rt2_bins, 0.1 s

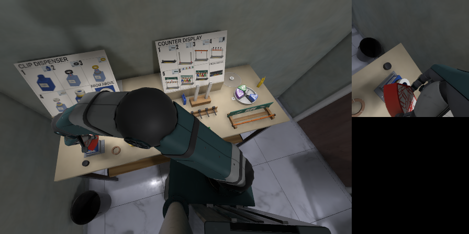R 192 594 193, 31 -16 -94, -26 94 -24, 29, tips 15 16 124, 15 77 126, 6 44 63. Base. Head 2 62. Camera 4 176 804, 47 2 -88, 4 -100 0

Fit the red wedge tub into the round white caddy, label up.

0 136 109 128 122 129 122 217 128 128 128 128 128 128 128 128 128 128 128 128 128 128
